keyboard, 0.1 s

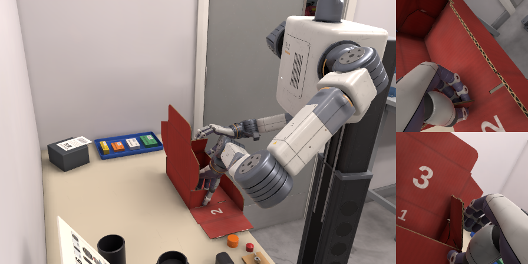R 45 616 1223, -66 64 -39, -64 -76 -16, 50, tips 14 15 124, 20 81 125, 4 78 125, -12 76 121, -28 78 109. L 51 693 983, -15 94 -32, 46 -22 -86, 0, tips 8 -37 125, 22 -49 118, 4 -49 121, -14 -104 121, -28 -104 102. Base. Camera 710, 2 41 91, 100 -4 0

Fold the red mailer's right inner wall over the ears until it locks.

R> a2 f1 s2 i1 q6 l3 thumb 0 -1 0
